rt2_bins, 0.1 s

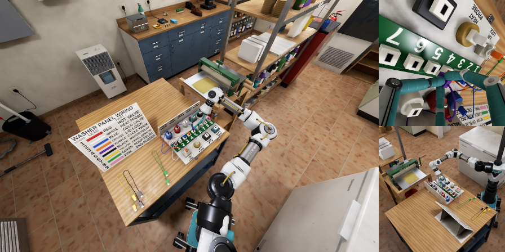R 314 -596 82, 32 52 -79, 39 69 61, 4, tips 0 -1 197, 12 4 199, -12 3 199. Base. Head -71 56. Camera 179 -79 901, 18 -53 -83, -95 -32 0

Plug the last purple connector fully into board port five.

0 128 128 126 128 127 127 244 128 128 128 128 128 128 128 129 128 128 128 128 128 128
